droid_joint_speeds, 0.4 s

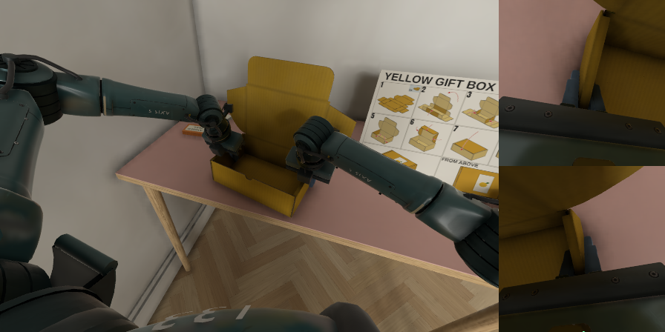R joints 74 2 -78 74 -131 91 76, 548 43 24, 37 -6 -93, -15 -99 0, 9. L joints 106 52 -123 96 -98 50 40, 559 289 28, 40 -6 -92, -13 -99 0, 10. Torso joints 299. Base. Head 24 41. Camera 105 33 435, 69 30 -65, 40 -92 0

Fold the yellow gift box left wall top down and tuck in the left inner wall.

[0.00, 0.00, 0.00, -0.01, 0.00, 0.00, -0.01, 1.00, -0.05, -0.03, -0.01, -0.03, -0.04, -0.04, 0.02, 0.92, -0.001, 0.000, 0.000, 0.000, 0.00, 0.00]
